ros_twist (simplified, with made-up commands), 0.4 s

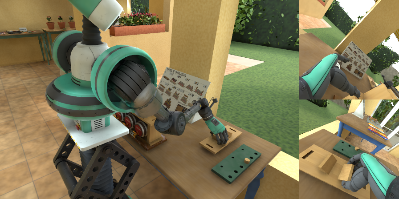R 589 -228 53, 24 0 -97, 0 -100 0, 54, tips 15 13 124, 21 82 126, 4 82 125, -12 75 122, -27 77 110. L 349 462 236, 35 -93 -14, -94 -35 0, 96, tips 16 12 123, 23 -102 126, 6 -106 126, -10 -40 66, -21 -39 59. Base. Camera -263 -662 712, 57 70 -44, 78 -62 2

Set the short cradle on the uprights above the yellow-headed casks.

right_twist: {linear: {x: -0.001, y: 0.001, z: 0.042}, angular: {x: 0.00, y: -0.01, z: 0.00}}
right_gripper: {position: 0.039}
right_thumb: {thumb_x: 0.002, thumb_y: 0.009, thumb_z: -0.004}
right_index: {index_x: -0.002, index_y: -0.005, index_z: 0.000}
right_middle: {middle_x: 0.000, middle_y: -0.003, middle_z: 0.000}
right_ring: {ring_x: 0.000, ring_y: 0.000, ring_z: 0.000}
right_little: {little_x: 0.000, little_y: 0.000, little_z: 0.000}
left_twist: {linear: {x: 0.000, y: 0.000, z: 0.000}, angular: {x: 0.00, y: 0.00, z: 0.00}}
left_gripper: {position: 0.096}
left_thumb: {thumb_x: 0.000, thumb_y: 0.000, thumb_z: 0.000}
left_index: {index_x: 0.000, index_y: 0.000, index_z: 0.000}
left_middle: {middle_x: 0.000, middle_y: 0.000, middle_z: 0.000}
left_ring: {ring_x: 0.000, ring_y: 0.000, ring_z: 0.000}
left_little: {little_x: 0.000, little_y: 0.000, little_z: 0.000}
cmd_vel: {linear: {x: 0.000, y: 0.000}, angular: {z: 0.000}}
